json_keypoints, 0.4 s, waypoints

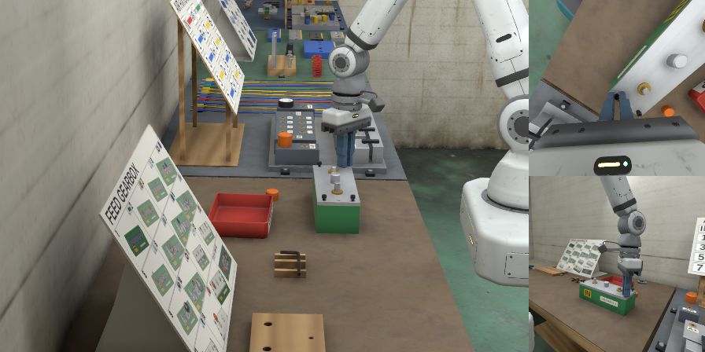R 413 -176 80, 0 0 -100, 64 76 0, 9. Base. Camera 408 1660 672, 9 -94 -33, -99 -10 1
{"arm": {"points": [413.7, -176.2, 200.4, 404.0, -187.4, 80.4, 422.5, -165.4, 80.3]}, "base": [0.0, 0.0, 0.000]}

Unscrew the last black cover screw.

{"arm": {"points": [414.2, -175.6, 200.2, 392.4, -177.8, 80.2, 435.9, -173.5, 80.2]}, "base": [-0.2, 0.0, 0.000]}
